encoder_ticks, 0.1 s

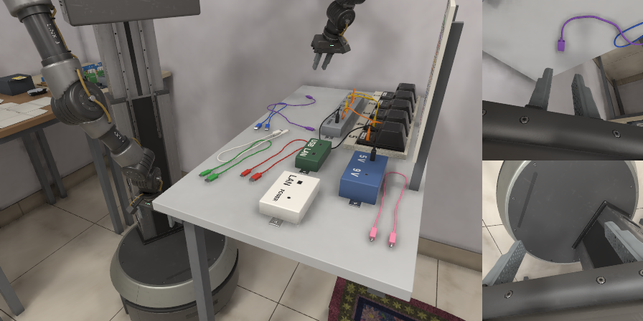R joints 21 -3 -123 38 -27 -16 8, 130 -71 506, -20 6 -98, -76 -64 11, 110. L joints 65 92 -99 101 -84 -5 -99, 156 640 946, -44 6 -90, -31 -94 9, 28. Torso joints 857. Base. Camera 1084 -253 1239, -76 43 -48, 51 86 -4
2289,2010,644,2476,1738,1869,2141,110,2793,3089,925,3201,1097,1995,920,28,857,0,0,2048

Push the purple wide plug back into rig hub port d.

2295,2017,646,2498,1734,1858,2147,110,2674,3022,914,3126,1113,1973,1005,28,854,0,0,2048
